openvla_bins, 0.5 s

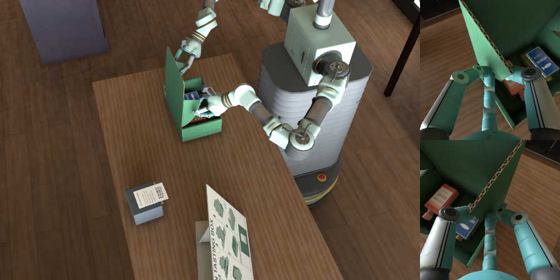R -136 -299 2013, -51 85 11, -49 -39 78, 5, tips 0 -15 146, -1 3 142, -11 7 144. L -58 -117 1873, -79 23 58, -10 -97 24, 3, tips 0 16 146, 2 -3 145, -7 -5 147. Base. Camera 1586, 1 -61 -80

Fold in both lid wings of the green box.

142 134 150 112 93 123 3 128 128 128 128 128 128 128 128 128 143 140 146 125 120 166 22 128 128 128 128 128 128 128 128 128 128 128 128
